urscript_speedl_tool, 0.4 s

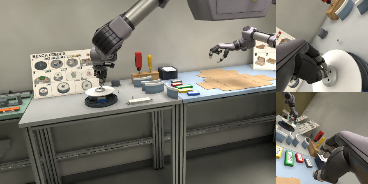R 480 325 1469, -55 83 12, -81 -56 18, 40, tips 15 19 124, 23 74 126, 5 75 125, -11 40 66, -27 38 60. L -233 390 1269, -22 97 6, -9 4 -99, 3, tips 15 -38 125, 21 -58 125, 5 -54 125, -11 -40 64, -27 -38 58. Base. Camera 503, -2 34 94, 100 6 0

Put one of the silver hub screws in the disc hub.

speedl(in_tool([0.000, 0.000, 0.000, 0.00, 0.00, 0.00]), a=5) # right
rq_move(147) # right
set_thumb([0.000, 0.000, 0.000]) # right
set_index([0.000, 0.000, 0.000]) # right
set_middle([0.000, 0.000, 0.000]) # right
set_ring([0.000, 0.000, 0.000]) # right
set_little([0.000, 0.000, 0.000]) # right
speedl(in_tool([0.002, 0.002, 0.018, 0.05, 0.10, -0.02]), a=5) # left
rq_move(254) # left
set_thumb([0.000, 0.000, 0.000]) # left
set_index([0.000, 0.000, 0.000]) # left
set_middle([0.000, 0.000, 0.000]) # left
set_ring([0.000, 0.000, 0.000]) # left
set_little([0.000, 0.000, 0.000]) # left
set_base([0.000, 0.000, 0.000])
